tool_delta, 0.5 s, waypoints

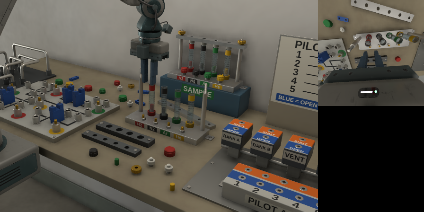R -21 366 1035, 0 100 0, 84 0 -55, 20. Base. Camera 1369, 1 40 92, 100 -3 0

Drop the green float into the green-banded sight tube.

R312553550500500500504 B500500500
